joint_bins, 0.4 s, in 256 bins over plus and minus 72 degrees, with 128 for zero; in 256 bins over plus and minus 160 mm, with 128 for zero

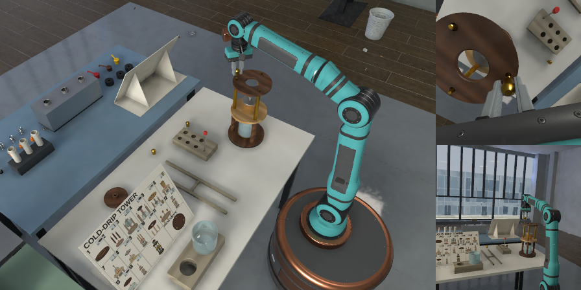R joints 4 3 79 0 97 32, 679 -45 401, 0 0 -100, 59 80 0, 21. Base. Camera 39 1045 1340, 37 -55 -75, -82 -58 2

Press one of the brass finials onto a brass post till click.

128 128 130 128 126 128 23 128 128 128
